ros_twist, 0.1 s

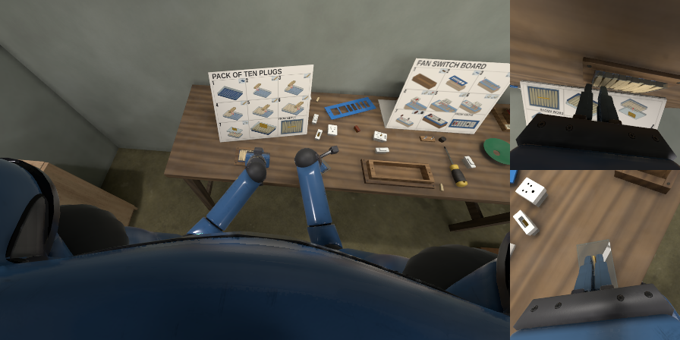R 512 -232 25, 35 -45 -82, -78 -62 0, 8. L 550 38 31, 76 1 -65, -2 100 0, 14. Base. Camera 92 7 789, 44 5 -90, 11 -99 0

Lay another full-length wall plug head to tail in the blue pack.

right_twist: {linear: {x: 0.000, y: 0.000, z: 0.000}, angular: {x: 0.00, y: 0.00, z: 0.00}}
right_gripper: {position: 0.000}
left_twist: {linear: {x: 0.000, y: 0.000, z: 0.000}, angular: {x: 0.00, y: 0.00, z: 0.00}}
left_gripper: {position: 0.014}
cmd_vel: {linear: {x: 0.000, y: 0.000}, angular: {z: 0.00}}
